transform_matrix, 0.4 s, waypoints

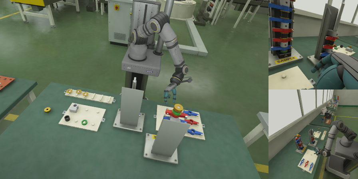R 437 263 107, 55 22 -80, 51 -85 12, 27, tips 13 12 104, 12 67 105, 5 36 62. Base. Camera 1080 92 721, -75 -6 -66, -17 98 10
matrix: 0.656 0.511 0.555 0.437 0.477 -0.851 0.220 0.263 0.585 0.120 -0.802 0.107; gripper: 0.027; thumb: 0.013 0.012 0.104; index: 0.012 0.067 0.105; middle: 0.005 0.036 0.062
base: 0.000 0.000 0.000

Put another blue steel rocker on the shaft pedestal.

matrix: 0.494 0.752 0.436 0.402 0.691 -0.644 0.328 0.395 0.527 0.140 -0.838 0.056; gripper: 0.026
